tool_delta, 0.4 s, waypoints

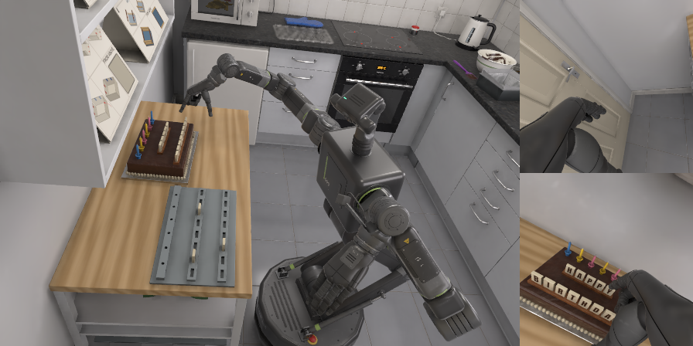R -155 807 1296, -4 98 -21, -100 -4 0, 71, tips 15 -12 123, 15 104 124, 7 43 74, -10 40 66, -22 39 59. L 253 740 493, 0 100 1, 75 0 66, 96, tips 15 12 123, 21 -106 124, 4 -106 125, -13 -107 122, -28 -104 102. Base. Camera 999, 8 64 76, 99 -12 0

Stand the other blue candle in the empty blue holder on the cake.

R446432473501500500501t500499501i500501500m500500500r500500500l500500500 L500501500 B500500500
